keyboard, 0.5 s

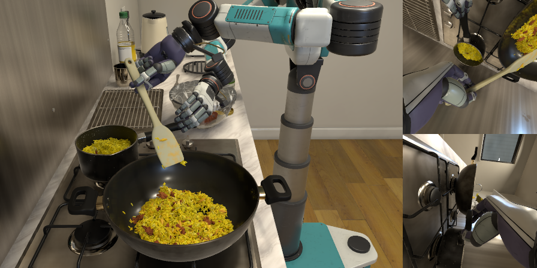R -53 478 935, -77 52 -38, 32 -21 -93, 25, tips 15 28 122, 21 69 123, 4 69 123, -12 65 120, -28 68 108. L -142 312 809, -62 18 -76, 43 -73 -52, 3, tips 14 -39 122, 23 -57 122, 7 -56 122, -8 -29 64, -17 -31 56. Camera 1514, 0 48 88, 100 0 0

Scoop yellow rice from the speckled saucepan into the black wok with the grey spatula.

R> d27 r17 w19 z20 thumb 0 -11 1 index 0 8 0 middle 0 8 0 ring 0 12 0 little 0 10 -1 L> a25 f29 w124 k10 e18 l11 x3
